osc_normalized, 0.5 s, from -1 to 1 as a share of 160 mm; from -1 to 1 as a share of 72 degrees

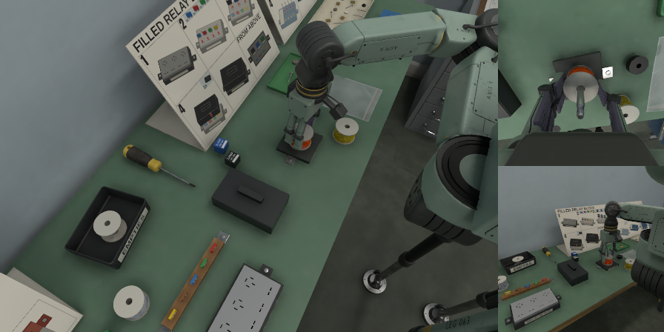R 531 -120 51, 0 0 -100, -21 -98 0, 53. Base. Camera 403 374 694, 26 -46 -85, -88 -48 -1

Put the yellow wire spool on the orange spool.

[0.000, 0.000, 0.000, 0.000, 0.000, 0.000, -0.06, 0.000, 0.000, 0.000]
